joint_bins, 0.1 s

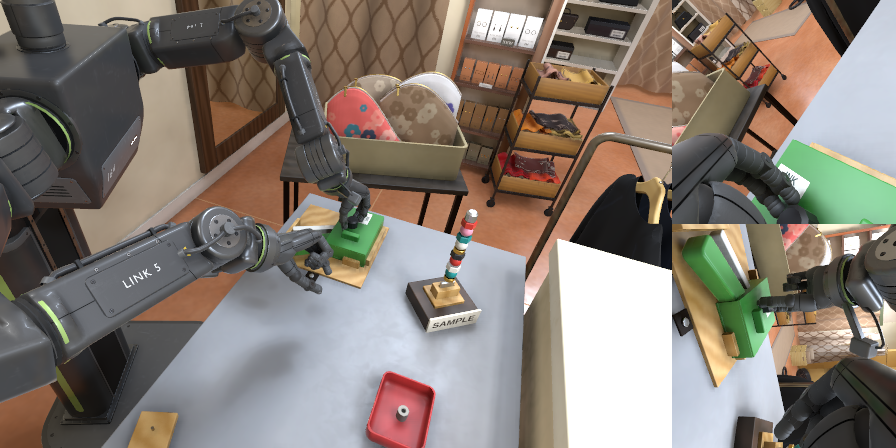R joints 102 81 -114 136 36 -33 7, 478 -233 118, 64 -18 -75, 42 90 14, 13, tips 12 21 105, 13 58 106, 6 36 62, -8 34 55, -18 33 50. L joints 108 -3 -125 82 83 -79 128, 553 -8 56, -1 -1 -100, -71 -70 1, 30, tips 13 -18 105, 20 -60 105, 6 -61 105, -8 -34 55, -18 -33 50. Torso joints 657. Base. Camera 439 -676 585, 9 77 -63, 100 -6 8

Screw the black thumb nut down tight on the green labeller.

128 128 128 128 128 128 128 41 128 128 128 128 128 128 128 128 128 128 128 128 128 128 128 129 127 127 128 130 129 128 95 128 128 128 128 128 128 128 128 128 128 128 128 128 128 128 128 128 128 128
